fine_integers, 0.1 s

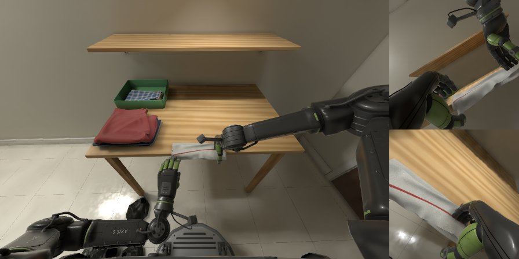R 440 -109 22, -14 1 -99, 99 -1 -14, 68, tips 15 5 125, 21 88 125, 4 88 125, -13 88 121, -28 91 109. L 376 72 12, 84 -13 -53, -54 -2 -84, 52, tips 15 -13 124, 21 -80 125, 4 -80 126, -13 -81 122, -28 -83 110. Base. Head 0 46. Camera 101 0 534, 70 0 -72, 0 -100 0
44005,-10872,2182,-21593,-21308,1471,6825,1501,492,12470,2121,8786,12543,413,8847,12491,-1277,8817,12141,-2804,9070,10869,37604,7154,1246,-16005,16860,-10215,5191,1516,-1325,12431,2071,-7999,12515,375,-8034,12554,-1277,-8076,12193,-2759,-8284,10959,0,0,0,-11,8001

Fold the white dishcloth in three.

44044,-10860,1953,-21720,-21060,1565,6853,1509,502,12473,2126,8841,12549,401,8832,12567,-1273,8823,12137,-2793,9093,10910,37617,7144,1245,-16007,16863,-10210,5158,1523,-1334,12433,2067,-8003,12512,380,-8082,12551,-1273,-8084,12190,-2749,-8283,10960,0,0,0,-12,8006
